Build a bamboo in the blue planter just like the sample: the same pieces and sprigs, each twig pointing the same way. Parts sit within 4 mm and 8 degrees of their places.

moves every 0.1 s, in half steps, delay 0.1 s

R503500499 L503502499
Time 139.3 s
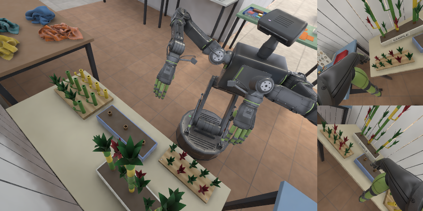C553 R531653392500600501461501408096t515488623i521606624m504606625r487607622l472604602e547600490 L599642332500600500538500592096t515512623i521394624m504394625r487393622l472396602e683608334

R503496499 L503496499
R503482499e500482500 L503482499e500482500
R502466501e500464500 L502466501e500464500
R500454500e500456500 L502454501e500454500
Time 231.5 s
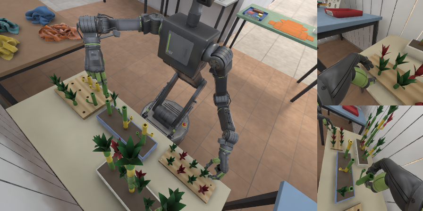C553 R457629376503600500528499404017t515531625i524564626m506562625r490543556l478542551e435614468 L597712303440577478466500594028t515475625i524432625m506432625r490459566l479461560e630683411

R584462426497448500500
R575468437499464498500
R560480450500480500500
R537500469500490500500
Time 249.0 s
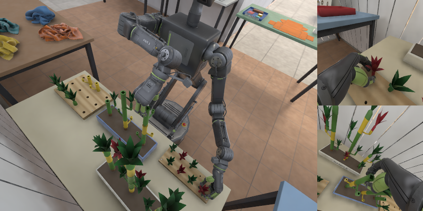C553 R505628337500600500430500429017t515529624i524561625m507562625r490543556l478542551e480586419 L585716281440577478466500594020t515470625i524435625m506436625r490460566l479462559e616683390

R500512503 L496500501t500495500i500504500m500505500
Lt500495500i500504500m500505500
Lt500495500i500504500m500505500
Lt500495500i500504500m500505500
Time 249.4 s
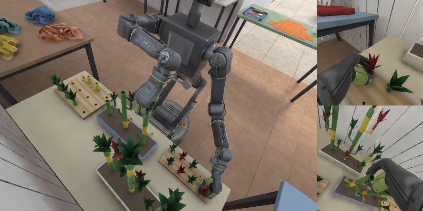C553 R505629337500600501430500429017t515529624i524561625m507562625r490543556l478542551e480587419 L584717281440577478466500594010t515465625i524439625m506441625r490460566l479462559e615683390

Lt500499499i500505500m500500499
Lt500497499i500501500m500501499
Lt501492497i499501499m500503498l500499500
Lt501487496i499502498m500506498r500500497l500499498
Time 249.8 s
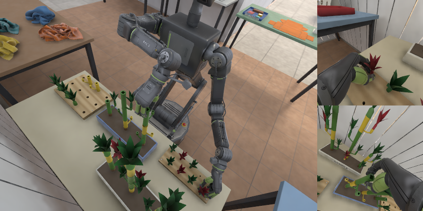C553 R505629337500600500430500429017t515529624i524561625m507562625r490543556l478542551e480587419 L584717281440577478466500594008t515464625i524442626m506442625r490460566l479461559e615683390

L498498501t501489497m500505499l501500497
L498484501t501491498i499504499r500500497l501500497
L498472501r500500497l501499498
L500470503t501491497m499505498r500500497l500500498
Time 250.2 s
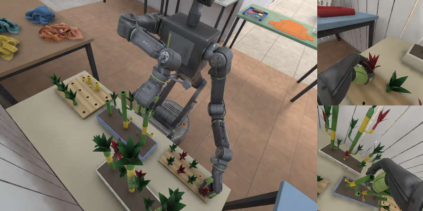C553 R505629337500600500430500429017t515529624i524561625m507562625r490543556l478542551e480587419 L584714281440577478466500594006t515463625i524441625m507443626r490460563l479461556e615683390

L500474503t501490497r500500497l500500498
L501486502r500500497l500500498
Ll500499498
L498500501r500499498l500499498
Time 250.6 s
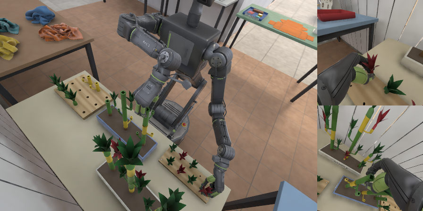C553 R505629337500600500430500429017t515529624i524561625m507562625r490543556l478542551e480587419 L584710281440577478466500594006t515462625i524441625m506443626r490460560l479461554e616683389

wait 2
Lr499499499l500499499
R500502503
R500508503
R500514503t503512497m499496499 Lr500499499
R498516504499502498500
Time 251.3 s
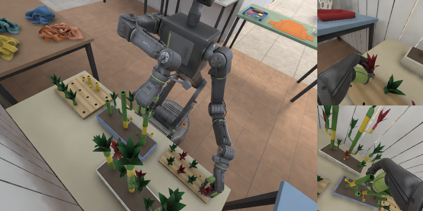C553 R506630337500600500430500429017t515529624i524561625m507562625r490543556l478542551e480587419 L584710281440577478466500594006t515462625i524441625m506443626r490459557l478459551e616683389

R498512504t502509498i499493498m500497499
R500508503t500503499i500498499m501499499
Rt499499500i500501500m501502500
R500502503t499497500i500503500m500504500
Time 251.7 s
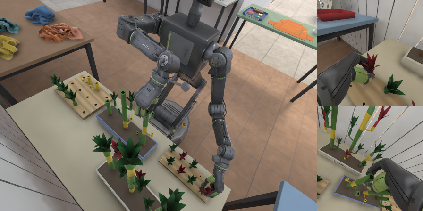C553 R505633337500600500429500430018t515528624i524561626m507561625r490543556l478542551e479589419 L584710281440577478466500594006t515462625i524441625m506443626r490458556l478459551e616683389

Rt499495500i500505500m500506500
Rt500491500i500512500m500511500r500498504l500498504
Rt500494500i500509500m500508500r500499503l500499503
Rt501497500r500498507l501498506
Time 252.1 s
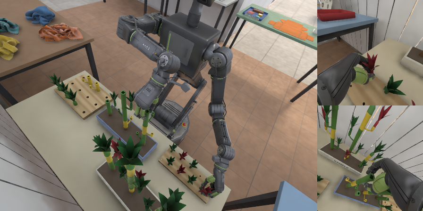C553 R506633337500600500429500429030t514523624i524567626m507568625r490543556l478541551e479589418 L584710281440577478466500594006t515462625i524441625m506443626r490458556l478459551e616683389

Rr500499504
Rt500501500r500500504l500500503 Lt500491497i499505498r500499499
Rr500500502l500500502
Rr500500502
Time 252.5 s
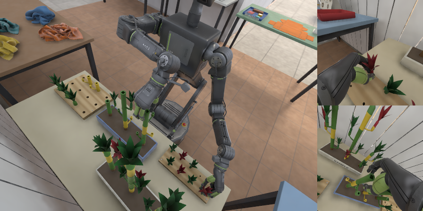C553 R506633337500600500429500429038t515520624i524573626m507573625r490541563l478539557e479589418 L584710281440577478466500594006t515462625i524441625m506443626r490458556l478459551e616683389

R498496501
R498482501r500500502l501500501
R500464503r500499501
R498446504r500499501l501500501e512468505
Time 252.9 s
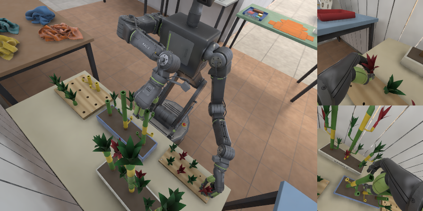C553 R505631337500600500429500430037t515521624i524573626m507573625r490541565l478539558e480588419 L584710281440577478466500594006t514463625i523442625m506443626r490457556l478459551e616683389

R498430504
R500408503498496501500
R495396507496490501500
R471410527490480501500e464452544
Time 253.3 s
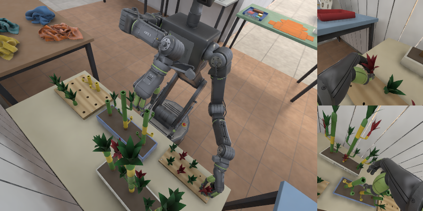C553 R505615337500600500430500429037t515521624i524573626m507573625r490540566l479539559e483580420 L584710281440577478466500594006t514463625i523442625m506443626r490457556l478459551e616683389

R442436549486472502500e410468570 L500496503
R425486563480464501500e372506587 L505482506
R420530567476458502500e358542601 L513466510
R416554571471452503500e358574620 L517440517500504500500
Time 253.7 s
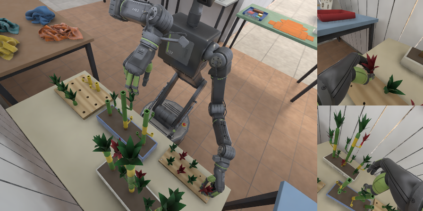C553 R495602346500599489446491417037t515521624i524573626m507573625r490540566l479539559e466575433 L585709281440577478466500594006t514463625i523442625m506443626r490457556l478459551e616683389

R414558575466450503500e373592638 L514414530499510498500
R414560578462454501500e396604653 L489404543496516498500t500489497m500506497
R415560579459460501500e427608658 L461408553496522498500t500488496m500507497
R413562576457470499500e457602660 L438420557497526497500
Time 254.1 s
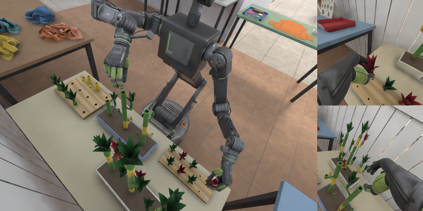C553 R477614360505594465479467408037t515521624i524573626m507573625r490540566l479539559e439594463 L586691287439577481472502596005t514463625i523442625m506443625r490457556l478459551e623681390

R411562575456480498500e482588659 L423434557496528495500t501488496
R420556567459494495500 L422446553496526498500
R436548557467506491500 L434458545497522500500
R446542548471510490500 L443462538497518500500
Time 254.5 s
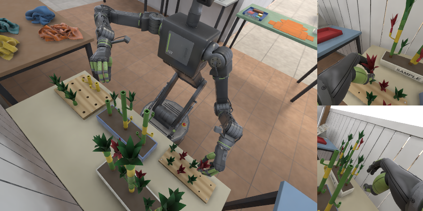C553 R459626376513578439492439421037t515521624i524573626m507573625r490540566l479539559e434613496 L571676299438578490491506599005t514462625i523442625m507443625r490457556l478459551e624680388

R455538540477514491500 L450468534497516500500
R466530531482516491500 L459474529497512500500
R472526526485518489500 L465478524499512498500
R472526526485520489500 L466478521499512498500
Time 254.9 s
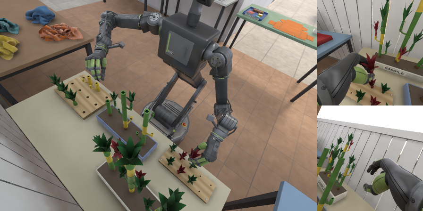C553 R449633384511564424480427435037t515521624i524573626m507573625r490540566l479539559e438627511 L560668307438578495502508600005t514462625i523442625m507443625r490457556l478459551e622679385

R471526524484522490500 L464478522497510500500
R468528527483526489500 L459474529497512500500
R466530531483532486500e559594521 L452468533497516500500
R463532534483534483500 L447464534497516500500
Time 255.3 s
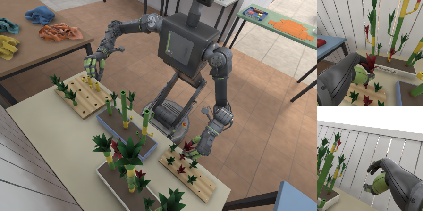C553 R443637388504555417467422447037t515521624i524573626m507573625r490540566l479539559e447645517 L553664311439579498510510599005t514462625i523442625m507443625r490457556l478459551e620678381

R458536538480540480500 L438458542497518500500
R451544544478550474500 L426450549497524500500
R445548549480558470500 L426450549494522500500
R442548549483558467500e619594452 L437460543496514501500
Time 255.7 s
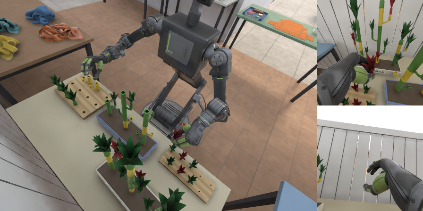C553 R434643396487543411444423471037t515521624i524573626m507573625r490540566l479539559e467668518 L539654320439579505524512596005t514462625i523442625m507443625r490457556l478459551e614675373

R442548549486556465500e599570443 L453480531498508501500
R438550550489556462500e578552434 L473506518500504500500
R433552554494552458500e548532439 L491516508
R426554558495546454500e514516449
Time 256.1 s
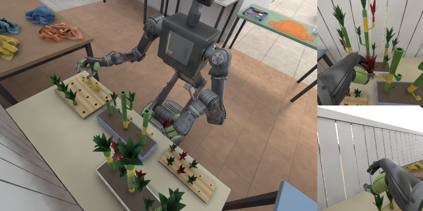C553 R418654410457540419420441514037t515521624i524573626m507573625r490540566l479539559e488684507 L527648329440580509533514593005t514462625i523442625m507443625r490457556l478459551e606674369

R420556560501536455500e480500470 L500502500
R417556562505526454500e452486493
R415554564508512457500e437472519
R412554566510500463500e433460541
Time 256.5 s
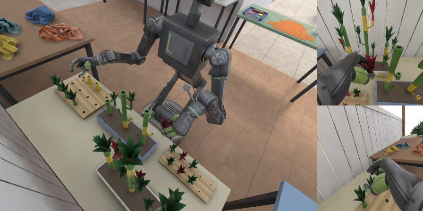C553 R400667424452556432412470538037t515521624i524573626m507573625r490540566l479539559e486685501 L526649329440579509533514593005t514462625i523442625m507443625r490457556l478459551e607674370

R413554568510490468500e433450554
R413554568508484472500e435444560
R415556567506480479500
R414560565504478486500
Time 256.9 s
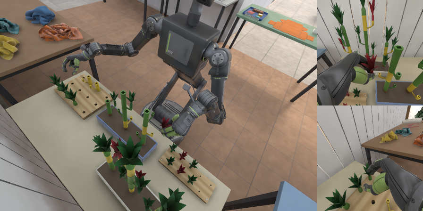C553 R381679439472571435405492531037t515521624i524573626m507573625r490540566l479539559e471674512 L526649329440579509533514593005t514462625i523442625m507443625r490457556l478459551e607674370

R421572549501484492500
R434588527498490494500
R453594503497492497500
R470586483498496501500
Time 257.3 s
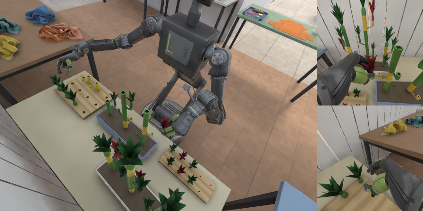C553 R364695449487573432402500519037t515521624i524573626m507573625r490540566l479539559e461665516 L526649329440579509533514593005t514462625i523442625m507443625r490457556l478459551e607674369

R487568475 Lt501489496i500504499m499508496
R496546477
R501524486
R502512493
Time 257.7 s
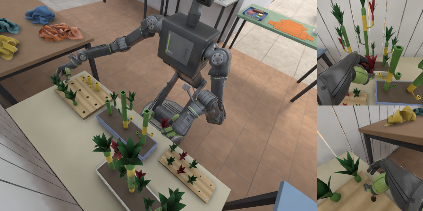C553 R359709446488572431401500517037t515521624i524573626m507573625r490540566l479539559e458666507 L526649329440580509533514593005t515462624i524441625m506443625r490457556l478459551e607674369

hold
hold
hold
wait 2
R503500497 L502502499
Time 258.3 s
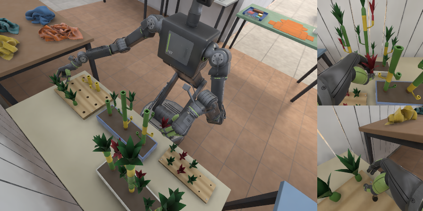C553 R360711445488572432402500517037t515521624i524573626m507573625r490540566l479539559e458666506 L526649329440579509533514593005t515462624i524442625m506443625r490457556l478459551e607674369

hold
hold
R500502497 L500502500
R497506484 L487506500
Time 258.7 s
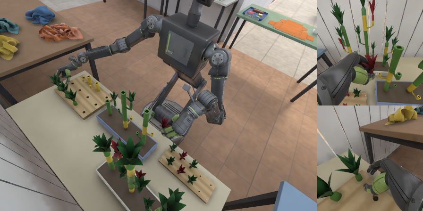C553 R360711445488572432402500517037t515521624i524573626m507573625r490540566l479539559e458666506 L526649329440579509533514593005t515462624i524442625m506443625r490457556l478459551e607674369

R493510470 L474508501501500502500
R491512461 L464508501
R491512458t500505500i500494500m499495500 L462510501501500502500
R493512464 L470510502
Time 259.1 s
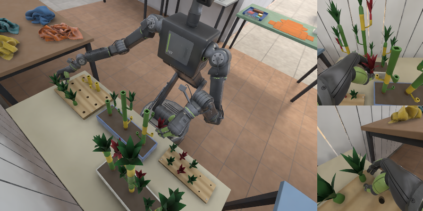C553 R358712439488572432402500517037t515521624i524573626m507573625r490540566l479539559e457666499 L521650329440579510533514593005t515462624i524442625m506443625r490457556l478459551e603675369

R495510473t500505500i499494500 L481508503501500502500
R500504487t500505500i499494500m500495500 L491506502
Rt500504500i500494500
Rt500504500i500494500m500496501
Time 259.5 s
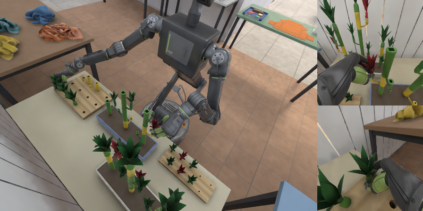C553 R357714433488572432402500517025t515527624i524566626m506568625r490540566l479539559e455666493 L516652330439579511533513593005t515462624i524442625m506443625r490457556l478459551e599675370

Rt500504500i500494500m500495500
R502504499t500499500i500494500m500498500
Rt500503499i500498499
Rt501508498i499497499m500497499r500500499l500500499
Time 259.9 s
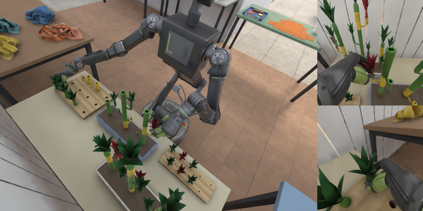C553 R357714433488572432402500517019t515528625i524560626m506564626r490540566l479539559e455666493 L516652330439579511533513593005t515462624i524442625m506443625r490457556l478459551e599675370

Rt501513496i499497498m500496498r500500497l500500497
Rt501513497i499495498m500495498
R503500500i499494498m499494498r500500497
R501486502r500500497l501501498
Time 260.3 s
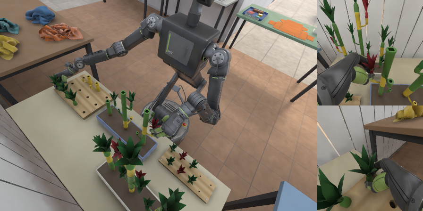C553 R357714433488572432402500517017t515531624i524560626m507564625r490540563l479539557e455666493 L516652330439579511533513593005t515462624i524442625m506443625r490457556l478459551e599675370

R498470501t500509498l501501498
R500464500t500508498i499496499m500496499r500500497l501501498
R503470500r500500497l500500498 Li499505498m500507497
R501482502l500500498
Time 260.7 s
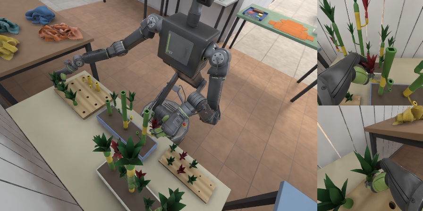C553 R357709433488572432402500517016t515530624i524559625m506564625r490540560l479540555e455666495 L516652330439579511533513593005t515462624i524442625m506443625r490457556l478459551e600675370

Rr500501498l500500498
hold
hold
R502480506r500501499l500501499 L502508499
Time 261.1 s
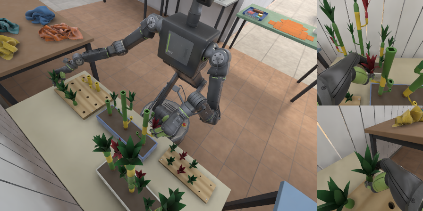C553 R357707433488572432402500517017t515530624i524560626m506564625r490541558l479540552e455666496 L516652330439579511533513593005t515463624i524442625m506443625r490457556l478459551e600675370

R503456513 L502516499
R510428518500498500500 L501518502
R518406519500494500500t500508498r499501499 L501518502
R530392511500488500500e492472556 L501518502502500499500
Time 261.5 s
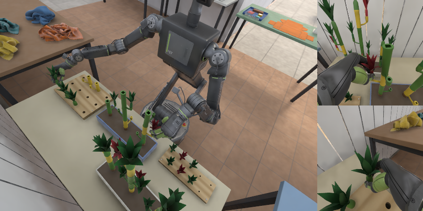C553 R358698435488572432401500517017t515530624i524560626m506564625r490542557l478541551e455665501 L516654329439579511533513593005t515463624i524442625m506443625r490457556l478459551e601676371

R543390495500480500500t500510497i499495498m500495498e489466552 L501516502t501491498i499503499m499505498
R557398475500474500500t500511497m500494498r500501499e488468539 L500510500t500497499i500501500m500502499
R567412459502470499500i499494498 Lt500501500i500499500m500499500
R577424446502468499500t501511497 Lt500503500i500497500m500497500
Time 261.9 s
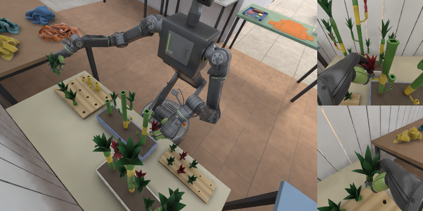C553 R367675435496572431400499505016t515531624i523559625m506564625r490542556l478541551e454659511 L516657330440579511533512593006t515463625i524442625m506443625r490457556l478459551e601677373

R582434436501466502500 L504500499t500505500i500495500m500495500
R581442432501466502500 L519496497t500512499i500488500m500488500r500502504l500500503
R583444430500468500500 L534494497t500510499i500492500m500491500r500501504l500501503
R584444429500468500500 L547502503t500506500i500496500r500502507l501502506
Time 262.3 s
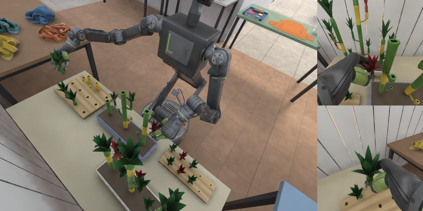C553 R385660422512574434402499481016t515531624i524559625m506564625r490543556l478541551e451655511 L517657329440579511533512594017t515469625i524436625m506437625r490458556l478459552e602677373

R584444429500468500500 L559512511498502501500
R584444429500468500500 L573528525495502507500r500500504l500500503
R583446430501468502500 L583544540494504515500r500500502l500500502e590528607
R581448432501468502500 L579554551492506522500r500500502l500500502e590526647
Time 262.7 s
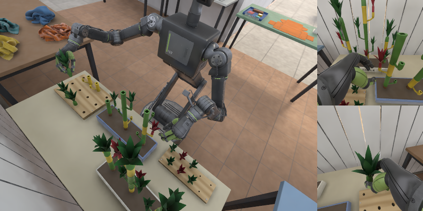C553 R404648406528574439409499458016t515531624i524559625m506564625r490543556l478541551e446652503 L530659332438578510533515593028t514475625i524432625m506431625r490459563l479460557e615679380

R580448433500470500500 L572560560489508527500e586510671
R581446432500470500500 L559568570486508530500r500500502
R581448432501470502500 L546572576486508533500
R569454439501472502500t501510497i499496499 L535566570488506529500
